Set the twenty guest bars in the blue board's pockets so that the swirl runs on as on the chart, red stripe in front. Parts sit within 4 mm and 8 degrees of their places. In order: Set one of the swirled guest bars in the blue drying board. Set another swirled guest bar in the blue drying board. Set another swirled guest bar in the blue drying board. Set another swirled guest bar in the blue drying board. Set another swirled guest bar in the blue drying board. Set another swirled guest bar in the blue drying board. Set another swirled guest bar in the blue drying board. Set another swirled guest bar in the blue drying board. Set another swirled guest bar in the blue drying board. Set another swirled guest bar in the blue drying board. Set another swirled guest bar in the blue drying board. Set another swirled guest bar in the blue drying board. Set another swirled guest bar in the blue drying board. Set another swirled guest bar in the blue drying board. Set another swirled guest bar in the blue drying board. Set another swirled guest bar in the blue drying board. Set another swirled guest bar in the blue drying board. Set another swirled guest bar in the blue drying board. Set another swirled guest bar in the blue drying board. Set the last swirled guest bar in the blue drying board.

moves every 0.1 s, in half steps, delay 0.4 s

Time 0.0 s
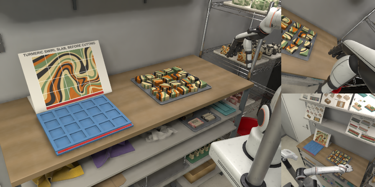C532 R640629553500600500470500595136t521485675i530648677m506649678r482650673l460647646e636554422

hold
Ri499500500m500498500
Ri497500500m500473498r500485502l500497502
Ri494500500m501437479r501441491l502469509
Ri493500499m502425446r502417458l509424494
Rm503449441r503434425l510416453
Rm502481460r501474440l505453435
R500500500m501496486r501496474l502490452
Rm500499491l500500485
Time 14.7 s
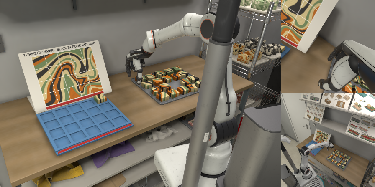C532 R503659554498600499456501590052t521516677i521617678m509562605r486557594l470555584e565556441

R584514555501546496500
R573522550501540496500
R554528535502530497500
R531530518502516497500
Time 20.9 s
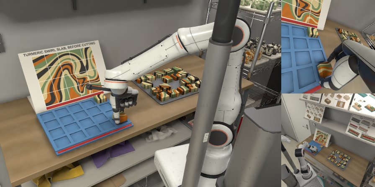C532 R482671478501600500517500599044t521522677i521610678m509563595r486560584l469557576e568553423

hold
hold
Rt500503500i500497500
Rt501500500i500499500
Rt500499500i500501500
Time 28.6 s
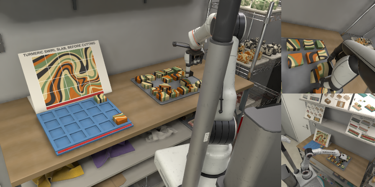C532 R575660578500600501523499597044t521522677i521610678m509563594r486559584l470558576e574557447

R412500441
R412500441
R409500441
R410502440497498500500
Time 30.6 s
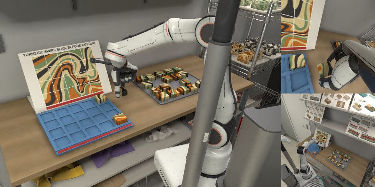C532 R476660515501600501520499598044t521522677i521610678m509563594r486559584l470558576e557556432

R429510454
R450514467
R468516479
R487510490
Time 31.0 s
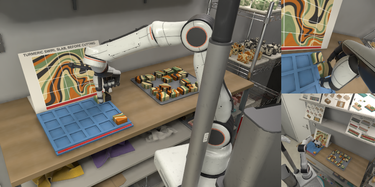C532 R457661502501600501519499598044t521522677i521610678m509563594r486559584l470558576e545559433

hold
hold
hold
hold
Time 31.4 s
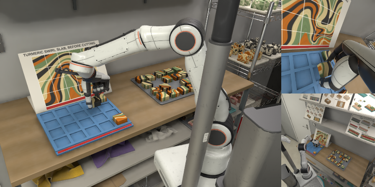C532 R449664497501600501519499598044t521522677i521610678m509563594r486559584l470558576e539561433

hold
R503498502
hold
hold
R503498500
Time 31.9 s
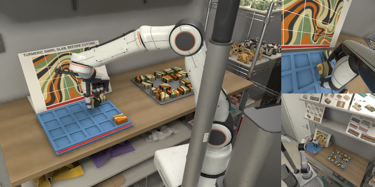C532 R449664497500600500519500598044t521522677i521610678m509563594r486559584l470558576e539561433

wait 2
R504518498
R502536497
R502540497
R501528498
R503516500
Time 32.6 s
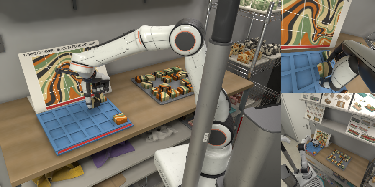C532 R449664497500600500519500598044t521522677i521610678m509563594r486559584l470558576e539561433

R503510500
hold
R503500500
hold
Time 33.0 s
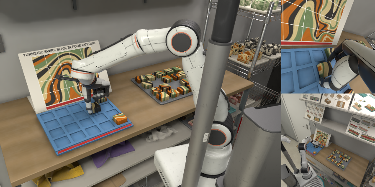C532 R449672497500600500519500598044t521522677i521610678m509563594r486559584l470558576e536563434

hold
Rt500503500i500497500
Rt500499500i500499500
Ri500501500
Rt500499500i500502500
Rt500498500i500503500
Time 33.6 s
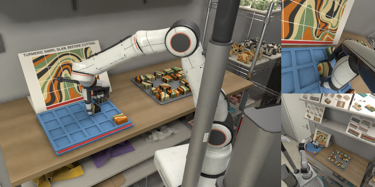C532 R449673497500600501519499598045t521520677i521610678m509563594r486559584l470558576e536563434

Rt500497500i500504500
Rt500497500i500504500
hold
R503488500i500503500
R503470500
R514452505t500501500i501500500m500499504r500499503l500499502
R535442516500498500500i500499500m500499507r500498506l500498505
R560448530t500499500i500501500m500499508r500498507l500498506
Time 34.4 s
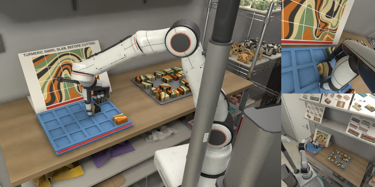C532 R449673497500600500519500598051t521517677i521615678m509563594r486559584l470558576e536563434

R581464538m500500506l501499504
R592480544498498499500r500500503l501500503
R597488548m500500502
R595494546m500500501
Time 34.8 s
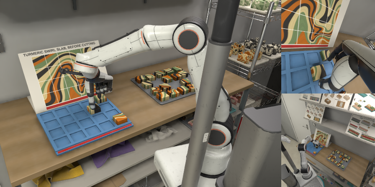C532 R456662501500600500518500598050t521517677i521616678m509561601r486557590l469556581e545559433

R598498546r499500501
R598498546503500500500
R598498546503498500500
R596498545
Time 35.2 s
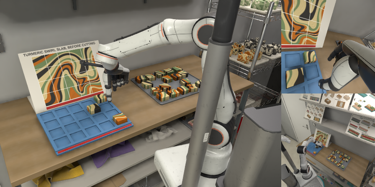C532 R476659511500600499517501599052t521516677i521617678m509561605r486557593l470556584e559555430

R598500546501500498500
R595500547
R597498548501500498500
R597496548
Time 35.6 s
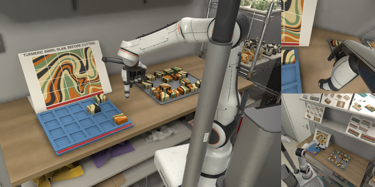C532 R495659520500600500516501599052t521516677i521617678m509562605r486557594l470556584e568553427

R597498548503500500500
R595498547503498500500
R598498546
R597498548
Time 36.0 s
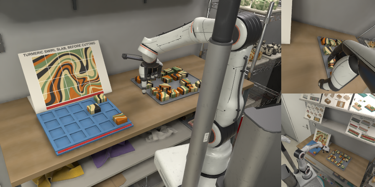C532 R519659532500600499515501599052t521516677i521617678m509562605r486557594l470556584e575553422

R597498548
R598498549502500497500
R598498549
R596498549
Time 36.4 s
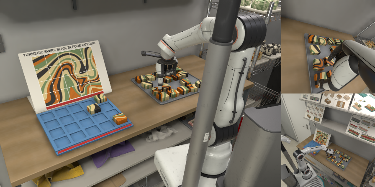C532 R537659541499600499513501599052t521516677i521617678m509562605r486557594l470556584e576553421

R595498547503500500500
R597498548503498500500
R597500548
R597502548502500497500
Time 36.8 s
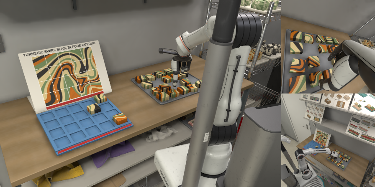C532 R561659553500600499513501599052t521516677i521617678m509562605r486557594l470556584e574553426

R597506548
R594512545501500498500
R583522540
R560528530
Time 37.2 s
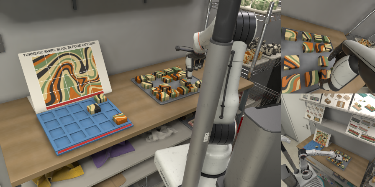C532 R579659562499600499511501599052t521516677i521617678m509562605r486557594l470556584e575554433

R537530518502500497500
R515524506
hold
hold
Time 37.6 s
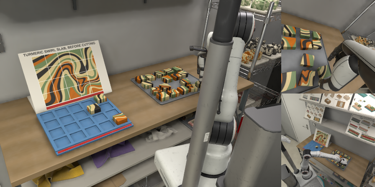C532 R599664572499600499511501599052t521516677i521617678m509562605r486557594l470556584e581557447

hold
hold
hold
hold
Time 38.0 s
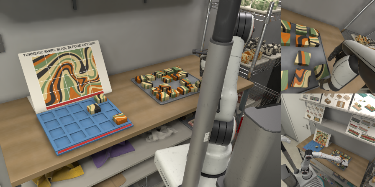C532 R602667573500600500511500599052t521516677i521617678m509562605r486557594l470556584e581558449

R497500498
hold
hold
hold
R498516496
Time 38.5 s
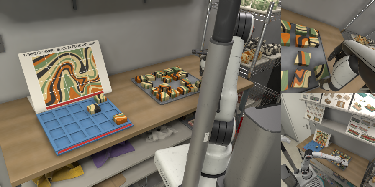C532 R601667573501600500511500599052t521516677i521617678m509562605r486557594l470556584e581557449

R499532494t500502500i500497500
R501536496t500505500i500495500
R501526498i500495500
R500516497t500504500i500495500
R500508497t500504500i500495500
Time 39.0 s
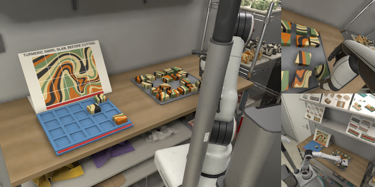C532 R601668573501600500511500599052t521516677i521617678m509562605r486557594l470556584e581558449

Rt500504500i501500500
Rt500502500i500497500r500500499
Rt500504499i500495499m500500496r500500496l500500497
Rl501500496
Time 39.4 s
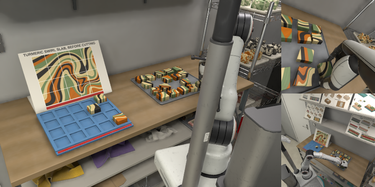C532 R601675573500600500511500599045t521520677i521612678m509562605r486557594l470556584e582559452

R500496497t500505499i501493499m500500495r500500496l501501496
R500478497i501494500m500500495r500500496l501501496
R497458498r500501496
R480442493500494500500m500500496r500501497l500501497
R458436483500488500500
